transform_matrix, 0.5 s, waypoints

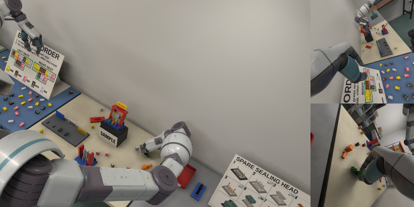R 715 -237 35, 18 45 -88, -86 50 9, 3, tips 21 40 153, 25 73 155, 9 55 84. L 674 564 328, -1 0 -100, -26 96 0, 16, tips 22 -32 153, 23 -84 154, 9 -54 93. Base. Camera -224 -643 1274, 69 30 -66, 53 -83 17
right matrix: -0.480 -0.860 0.175 0.715 -0.739 0.504 0.447 -0.237 -0.473 0.085 -0.877 0.035; gripper: 0.003; thumb: 0.021 0.040 0.153; index: 0.025 0.073 0.155; middle: 0.009 0.055 0.084
left matrix: -0.965 -0.263 -0.006 0.674 -0.263 0.965 0.002 0.564 0.005 0.003 -1.000 0.328; gripper: 0.016; thumb: 0.022 -0.032 0.153; index: 0.023 -0.084 0.154; middle: 0.009 -0.054 0.093
base: 0.000 0.000 0.000

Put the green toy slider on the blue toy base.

right matrix: -0.474 -0.863 0.175 0.678 -0.741 0.498 0.450 -0.224 -0.476 0.084 -0.876 0.091; gripper: 0.000; thumb: 0.023 0.051 0.150; index: 0.026 0.062 0.151; middle: 0.009 0.056 0.078
left matrix: -0.967 -0.254 -0.006 0.674 -0.254 0.967 0.000 0.564 0.006 0.002 -1.000 0.328; gripper: 0.017; index: 0.022 -0.084 0.154
